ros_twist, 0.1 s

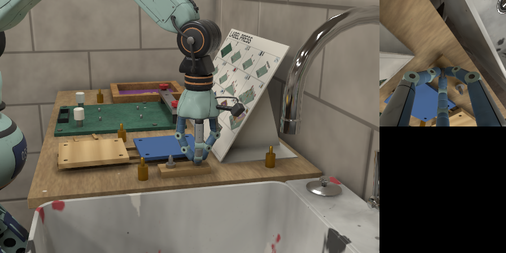R 473 -305 38, -1 0 -100, -94 -35 1, 10, tips 0 -13 147, 12 7 147, -11 6 147. Base. Camera 266 -1184 391, 20 93 -30, 98 -21 1

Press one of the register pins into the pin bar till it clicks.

twist: {linear: {x: 0.000, y: 0.000, z: 0.000}, angular: {x: 0.00, y: 0.00, z: 0.00}}
gripper: {position: 0.000}
thumb: {thumb_x: 0.000, thumb_y: 0.012, thumb_z: 0.000}
index: {index_x: -0.014, index_y: -0.005, index_z: 0.001}
middle: {middle_x: 0.000, middle_y: 0.000, middle_z: 0.000}
cmd_vel: {linear: {x: 0.000, y: 0.000}, angular: {z: 0.00}}
